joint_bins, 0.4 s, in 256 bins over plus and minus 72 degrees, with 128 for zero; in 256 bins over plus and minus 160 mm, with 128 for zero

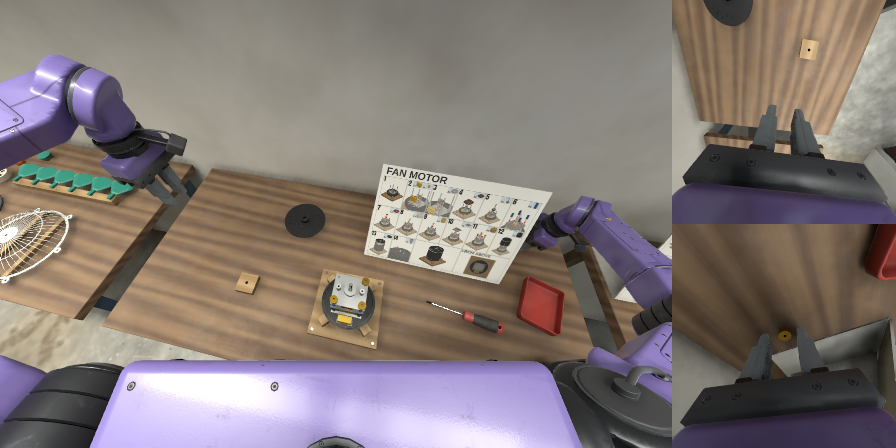R joints 47 70 115 56 82 80 71, 484 -577 30, 12 24 -96, -89 45 1, 36. L joints 157 66 31 112 80 106 -106, 442 347 327, 0 -1 -100, -97 26 0, 23. Torso joints 831. Base. Head 0 57. Camera 120 0 713, 54 0 -84, 0 -100 0

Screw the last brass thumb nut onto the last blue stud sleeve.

127 126 128 126 129 127 127 98 128 128 128 128 128 128 128 62 128 128 128 128 128 128
